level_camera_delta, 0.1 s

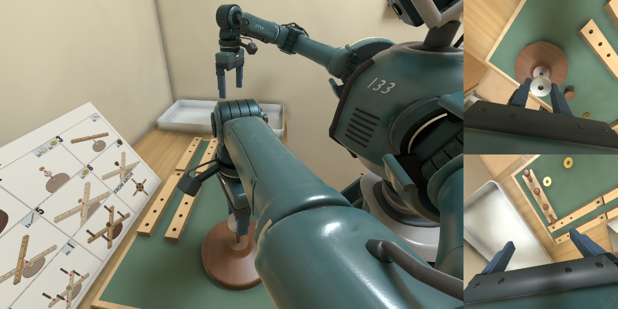R -7 242 740, 1 100 -1, -47 0 -88, 110. L 5 347 275, 0 100 -1, -33 1 94, 39. Base. Camera 474, -1 57 82, 100 2 0

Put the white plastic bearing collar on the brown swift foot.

R500500500 L499504500501500500490
